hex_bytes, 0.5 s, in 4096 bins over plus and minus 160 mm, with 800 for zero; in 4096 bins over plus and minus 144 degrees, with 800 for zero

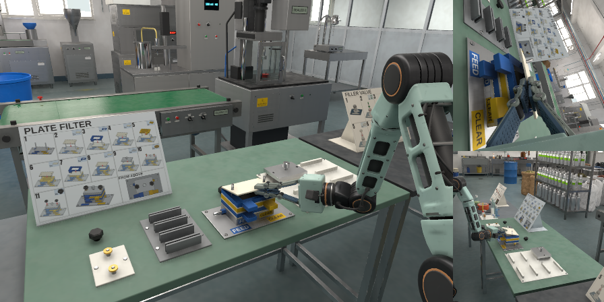R 117 471 836, -89 18 42, -10 -97 20, 3. Base. Camera 577, 1 39 92, 100 -2 0

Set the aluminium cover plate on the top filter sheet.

8037FB804800800800E7D800800800
